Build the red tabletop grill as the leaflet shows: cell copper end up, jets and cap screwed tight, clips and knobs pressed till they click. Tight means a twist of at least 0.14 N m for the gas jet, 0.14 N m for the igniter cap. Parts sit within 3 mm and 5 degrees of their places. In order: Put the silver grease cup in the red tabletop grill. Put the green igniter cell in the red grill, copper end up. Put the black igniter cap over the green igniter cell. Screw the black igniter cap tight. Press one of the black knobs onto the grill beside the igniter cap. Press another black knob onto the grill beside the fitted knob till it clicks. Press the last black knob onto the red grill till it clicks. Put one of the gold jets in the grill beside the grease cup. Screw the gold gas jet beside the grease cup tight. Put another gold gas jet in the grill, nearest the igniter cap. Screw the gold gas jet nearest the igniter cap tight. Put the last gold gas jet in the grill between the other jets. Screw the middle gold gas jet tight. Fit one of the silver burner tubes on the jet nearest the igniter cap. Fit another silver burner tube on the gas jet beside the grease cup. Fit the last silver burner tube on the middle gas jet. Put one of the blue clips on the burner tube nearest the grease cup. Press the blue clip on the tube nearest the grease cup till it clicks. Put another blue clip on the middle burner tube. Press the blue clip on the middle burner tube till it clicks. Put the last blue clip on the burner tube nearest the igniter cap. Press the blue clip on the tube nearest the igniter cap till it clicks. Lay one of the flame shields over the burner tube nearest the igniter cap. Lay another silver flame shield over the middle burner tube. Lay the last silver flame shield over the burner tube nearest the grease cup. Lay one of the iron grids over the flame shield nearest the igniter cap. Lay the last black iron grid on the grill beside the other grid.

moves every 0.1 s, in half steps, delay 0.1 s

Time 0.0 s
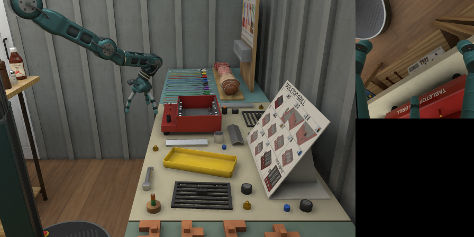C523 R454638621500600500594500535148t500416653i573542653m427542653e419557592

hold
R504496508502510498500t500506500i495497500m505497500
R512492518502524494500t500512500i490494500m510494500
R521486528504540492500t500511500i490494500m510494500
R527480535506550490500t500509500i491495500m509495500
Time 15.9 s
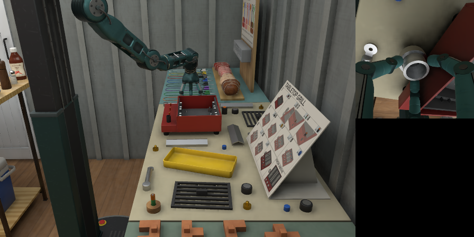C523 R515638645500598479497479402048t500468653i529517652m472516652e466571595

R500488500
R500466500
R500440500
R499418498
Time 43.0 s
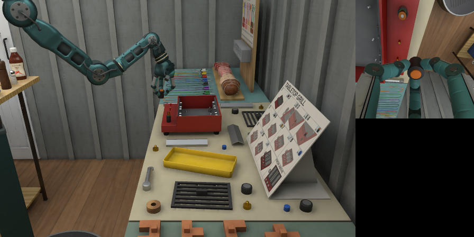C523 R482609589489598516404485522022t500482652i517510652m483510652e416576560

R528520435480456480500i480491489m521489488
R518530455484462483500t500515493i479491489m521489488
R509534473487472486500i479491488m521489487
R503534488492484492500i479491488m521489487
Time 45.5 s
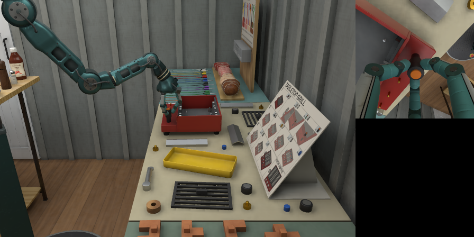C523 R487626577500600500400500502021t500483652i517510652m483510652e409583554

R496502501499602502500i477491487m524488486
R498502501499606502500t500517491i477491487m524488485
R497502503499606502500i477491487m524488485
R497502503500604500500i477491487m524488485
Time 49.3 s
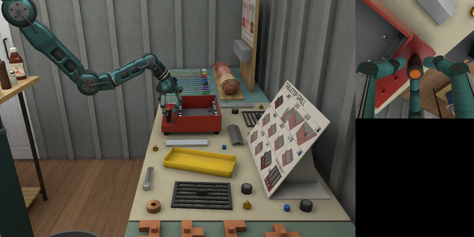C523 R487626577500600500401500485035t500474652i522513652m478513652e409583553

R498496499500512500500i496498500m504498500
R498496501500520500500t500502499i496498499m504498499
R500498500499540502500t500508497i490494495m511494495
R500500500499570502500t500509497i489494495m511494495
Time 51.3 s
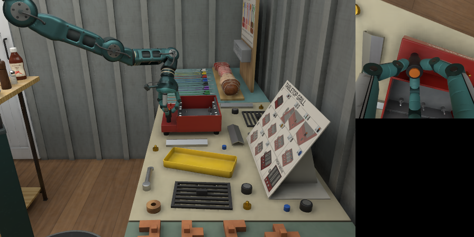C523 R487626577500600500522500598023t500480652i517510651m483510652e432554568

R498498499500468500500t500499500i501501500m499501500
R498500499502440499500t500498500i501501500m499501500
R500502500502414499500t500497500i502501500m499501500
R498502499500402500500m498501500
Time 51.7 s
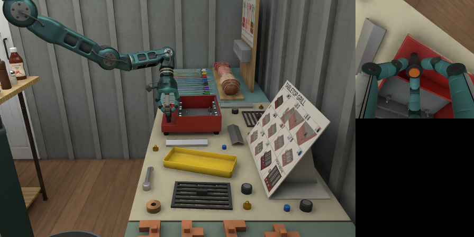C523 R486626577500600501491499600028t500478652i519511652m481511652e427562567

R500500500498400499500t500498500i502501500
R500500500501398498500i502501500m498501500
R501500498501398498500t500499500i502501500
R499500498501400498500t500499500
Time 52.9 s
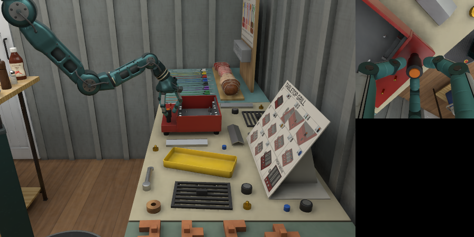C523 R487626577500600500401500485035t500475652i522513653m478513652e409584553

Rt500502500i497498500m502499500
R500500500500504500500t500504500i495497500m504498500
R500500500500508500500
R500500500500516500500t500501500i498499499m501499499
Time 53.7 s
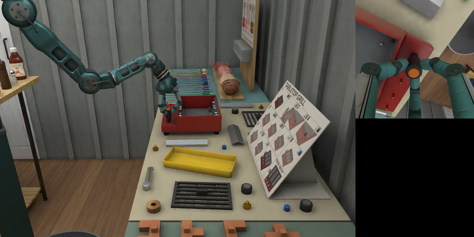C523 R486626577499600500401499517023t500479652i516509651m483510651e409583555

R502498501500602500500t500510496i488493494m512493494
R500498500498600499500t500511495i486492493m514492493
R500498500498600499500t500513494i484491491m515491491
R500498500500600500500t500514493i483490490m517490490
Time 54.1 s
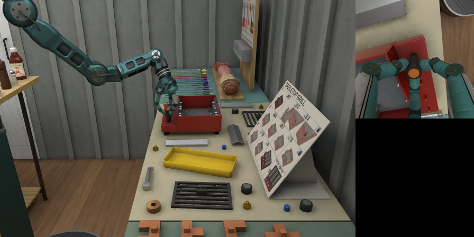C523 R486626578500600500445500583022t500479651i516509651m484510651e417574563

R501498498500600500500
R501498498500596500500
R501498498499590502500i482490490m518489490
R501498498499562502500
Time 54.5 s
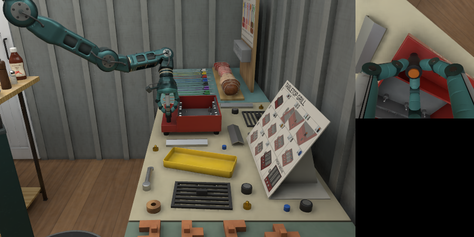C523 R486626578501600500503500600022t500480651i516509651m484509651e426564566

R499498498500528500500t500515493
hold
Rt500514494m517489490
Rt500513494i484490491m516490491
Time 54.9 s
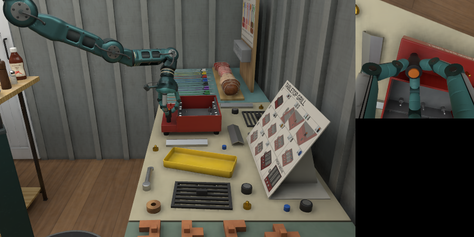C523 R486626578500600500523500597022t500480651i516509651m484509651e431555568

Rt500506498i493496497m507495497
R499498498500494500500t500499500i501500500m500500501
R499498498500484500500m499500500
R499500498502474501500t500498499i501501499m499501499
R501502498502450501500t500498500i501501500m499501499
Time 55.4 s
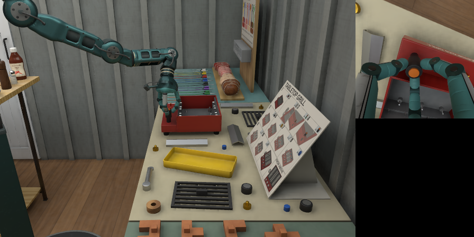C523 R486626577500600500516500599026t500478652i518510652m482511652e430558567

R500502500500420500500t500498500i501501499
R499500502500402500500t500499500
R498500501500400500500t500501500
R498500499501400498500t500501500
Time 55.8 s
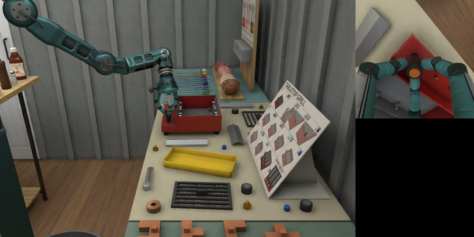C523 R487626577499600500469499595029t500476651i519511651m481511652e422568565

R499502498501398498500t500500501i502501501m499501500
R501500498501400498500t500499500m498501500
R500500500500400500500t500499500
R500500500500400500500
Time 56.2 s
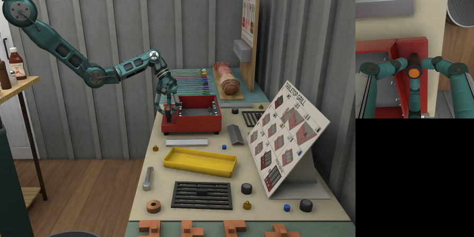C523 R486626577499600500410499543031t500476652i520512652m480512651e411581558

R501500498500402500500t500499501i501501501m499501501
R501500498501428498500t500498501
hold
Ri501501500m499500500
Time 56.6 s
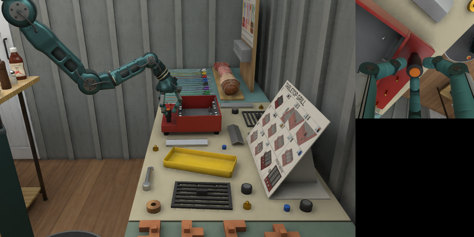C523 R486626577500600499401500488033t500475652i521512653m478513652e409583553

R500500500500500500500
hold
Rt500501500i499499500m501500500
R498500499500502500500t500505500i495497500m504498500
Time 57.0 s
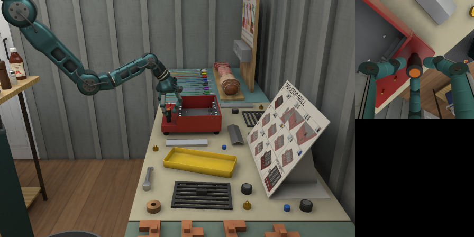C523 R486626577500600500401500484035t500474653i522513653m478513652e409584553

R498500499500506500500
R500500500500514500500t500504500m504498500
R500500500500524500500t500503498i496498498m503498498
R498500499499548502500t500507496i491495495m508495496
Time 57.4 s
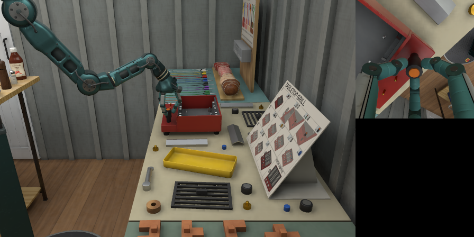C523 R486626577500600500401500489027t500478653i518510653m481511652e409584553

R498500499499578502500t500506497i493496496m506497497
R499500502500596500500t500507497i492496496m508496496
R499498502500600500500t500511495i487493493m514492493
R499498502500600500500t500516493i481489489m519489489
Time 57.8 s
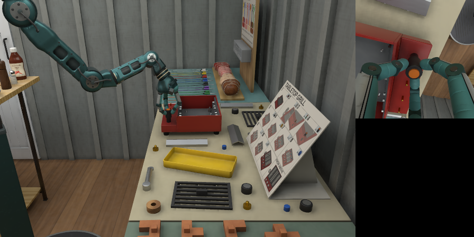C523 R486626577499600500407499538024t500479652i516509651m482510651e411581558

R499498502498600499500t500517492i481489488m520488488
R499498502498602499500
R500498500500602500500t500515493i482490489m519489489
R500498500500596500500t500514493i483490490
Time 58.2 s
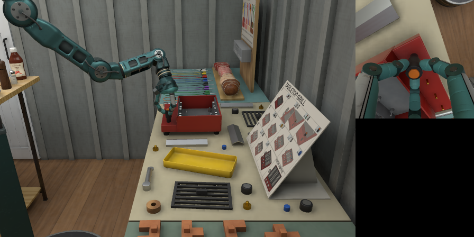C523 R486627577500600500456500590022t500480651i515509651m483510651e419572564

R502498501499590502500m518489489
R500496500499572502500
R501496498500540500500
Rt500509496i489494494m513492493
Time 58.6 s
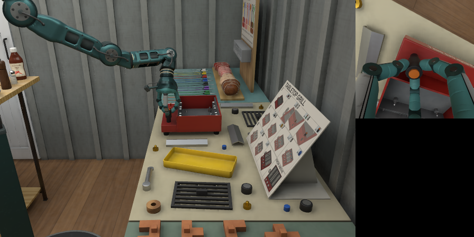C523 R486627577500600500517500598022t500480651i516509651m483510651e430557568

Ri488494494
Rt500511495i486492493m515491492
R501498498500498500500t500506497i492496496m509495496
R501498498500496500500t500501500i499499500m501499500
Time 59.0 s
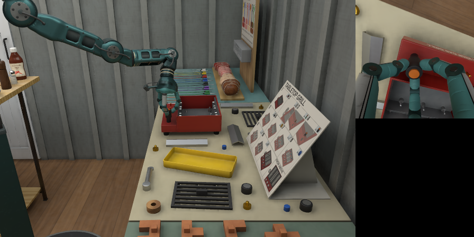C523 R486627577500600500523500597022t500480651i516509651m483510651e431555568

R501498498500488500500t500499500i501500500m499500500
R499498498500478500500t500499500i501501500m499501500
R500500500500460500500t500498499i501501499m499501499
R499500502500430500500m499501499
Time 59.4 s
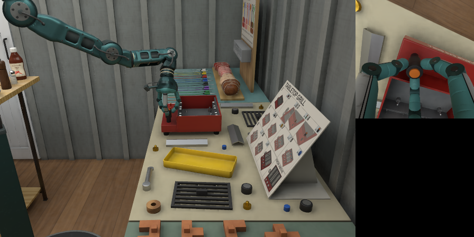C523 R486626577500600500515500599026t500479652i518510652m481511652e430558567

R499500502500408500500
R498500499500400500500
R498500499500400500500
R499502498500400500500
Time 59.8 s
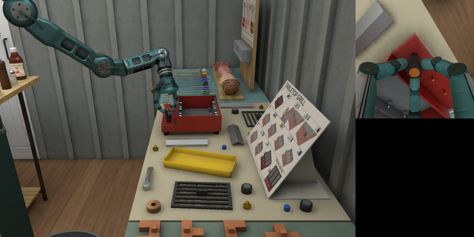C523 R486626577499600500449499586029t500477651i519511651m480512651e417574563

R499502498501400498500
R500500500501400498500
R500500500500400500500t500499501i502501501m499500501
R501500498500400500500t500498501i503502501m499501501
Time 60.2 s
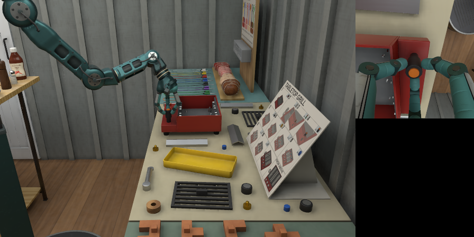C523 R486626577499600500408499539029t500477651i519511651m480512651e411581558

R501500498501418498500
R501500498501456498500
Rm499501501
Ri501501501
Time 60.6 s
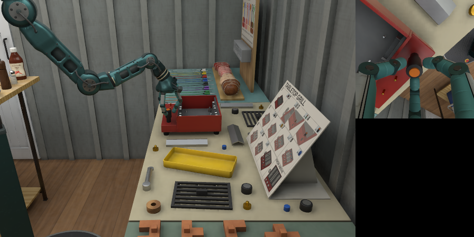C523 R486626577500600500401500485033t500475652i521512652m479512652e408584553

Rt500499501
Rt500504500i497498500m504498500
R500500500500504500500t500504500i496497500
R500500500500510500500t500505500i495497500m504497500
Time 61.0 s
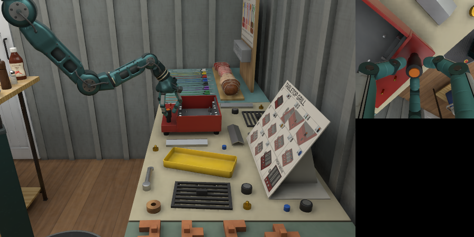C523 R486626577500600500401500485034t500475652i522513653m478513653e408584553

R500500500500520500500t500506498i492496497m508496497
R500500500500540500500t500511495i486492492m515492492
R500500500499570502500t500508496i490494494m511494494
R498500499499592502500t500508496i491495495
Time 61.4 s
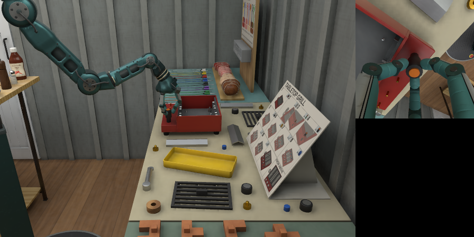C523 R486626577500600500400500501024t500479652i517510652m482510652e409583554

R498498499500600500500m511494494
R500498500500600500500t500511495i489493494m513492493
R500498500500600500500t500513494i486492492m516491491
R498498499498600499500t500514494i484490491m518490490
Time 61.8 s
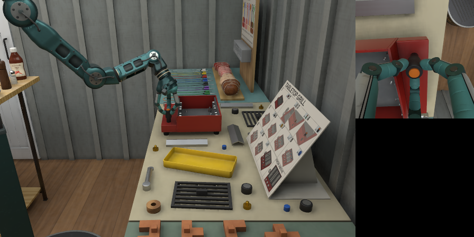C523 R486627577499600501423499564023t500480651i516509651m483510652e414578560

R498498499498600501500
R500498500499598502500
R498498499500594500500
R498498499500582500500
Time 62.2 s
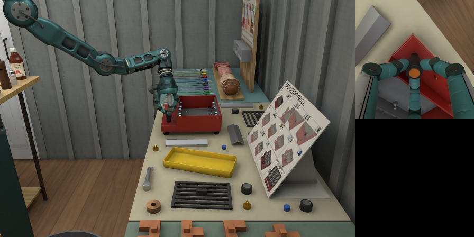C523 R487627577500600500493500600022t500480651i516509651m483510651e427562567

R498498499500548500500t500513494i485491492m516490491
R498498499499518502500
hold
hold
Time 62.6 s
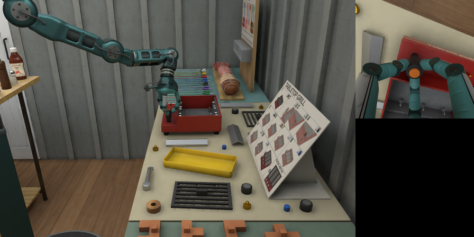C523 R487627577500600500523500597022t500480651i516509651m483510651e432554568

Rt500512494i486492492m515491491
Rt500508496i490494495m511493494
R498498499500496500500t500502499i497498499m503498499
R498498499500490500500t500499500i501500500m499500500
R498498499500480500500t500499500i501501500
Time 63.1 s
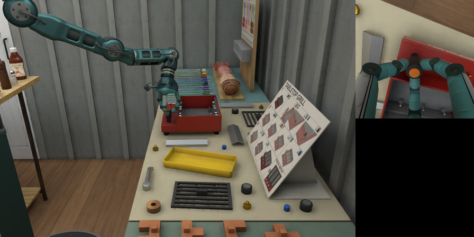C523 R487627577500600500522500598024t500479652i517510652m482510652e432553568

R498498499502466499500t500498500i501501500m499501500
R498500499502440499500t500498500i502501500m499501500
R498502499500414500500t500498500
R500500500498402499500t500499500
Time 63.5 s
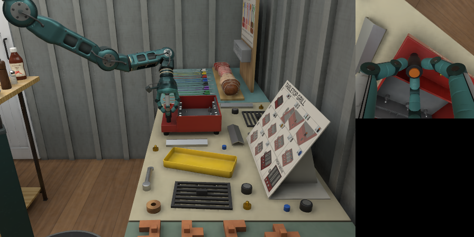C523 R486626577500600501489499599029t500477652i519511652m480511652e426563566

R500500500501400498500t500499500i502501500m498501500
R500500500501400498500t500499500i502501500
R499502498500400500500t500498500i502501500m498501500
R499500498500400500500
